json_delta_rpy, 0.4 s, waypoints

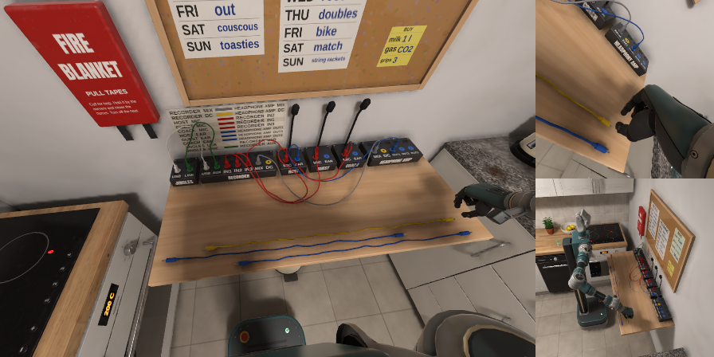R 352 -651 991, 1 -18 -98, 100 1 1, 6, tips 16 32 124, 15 62 126, 6 44 74, -10 41 65, -22 39 59. Base. Head -7 52. Camera 126 -16 1528, 62 -7 -78, -12 -99 0

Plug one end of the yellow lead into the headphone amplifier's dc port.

{"arm": {"position": {"x": -4.1, "y": 10.1, "z": -51.2}, "rotation": {"roll": -0.3, "pitch": 0.6, "yaw": -0.9}, "grip": 0.07, "thumb": {"thumb_x": -0.1, "thumb_y": 0.1, "thumb_z": 0.0}, "index": {"index_x": 0.3, "index_y": 0.8, "index_z": -0.3}, "middle": {"middle_x": 0.4, "middle_y": 0.5, "middle_z": -0.4}, "ring": {"ring_x": 0.0, "ring_y": 0.0, "ring_z": -0.3}, "little": {"little_x": 0.2, "little_y": 0.0, "little_z": 0.0}}}
